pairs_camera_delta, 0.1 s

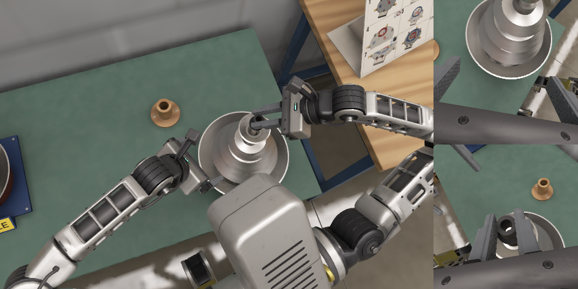R 94 -59 876, -80 12 59, 9 -95 31, 22. L -36 39 901, 40 -10 91, 64 74 -20, 110. Base. Camera 1937, 5 -30 -95

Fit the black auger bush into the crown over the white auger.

R: position x=-1 y=+4 z=+13 grip=-22 | L: rotation rx=-0.1 ry=+0.0 rz=+0.0 grip=+1 | base forward=+0 left=+0 turn_left=+0.0
